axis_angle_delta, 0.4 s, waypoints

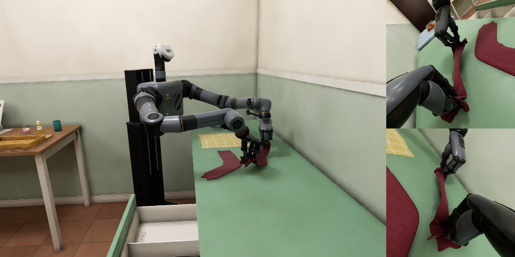R 655 -187 875, 0 -1 -100, 57 82 -1, 0, tips 16 33 124, 24 49 124, 6 49 125, -13 40 61. L 672 36 877, 0 1 -100, -40 92 1, 0, tips 16 -35 124, 24 -51 125, 6 -50 124, -13 -40 61. Base. Camera 947 -1328 1338, -44 86 -26, 89 45 -4

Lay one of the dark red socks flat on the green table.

right position: -6.9 -4.3 -0.2; rotation: -0.03 0.10 0.99 7.1; thumb: 0.3 2.4 -0.8; index: -0.1 -1.2 -0.5; middle: 0.0 -1.0 -0.5; ring: 0.0 0.1 -0.3
left position: -9.1 -4.2 0.0; rotation: 0.03 0.11 0.99 6.7; thumb: 0.3 -2.3 -0.9; index: -0.1 1.1 -0.5; middle: 0.0 0.9 -0.5; ring: 0.0 -0.1 -0.3
base: 0.0 0.0 0.0
